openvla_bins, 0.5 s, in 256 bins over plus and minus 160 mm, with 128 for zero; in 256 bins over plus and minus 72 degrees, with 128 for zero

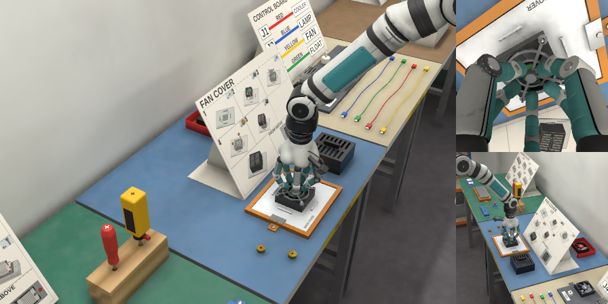R 179 85 1330, 1 80 60, -90 -25 35, 32, tips 0 -24 146, 22 -8 146, 14 19 146, -14 19 146, -22 -7 146. Base. Camera 922, -1 -80 -59

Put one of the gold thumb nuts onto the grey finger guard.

122 149 88 141 54 103 52 128 128 128 128 128 129 128 128 128 128 128 128 128 127 128 128 128 128
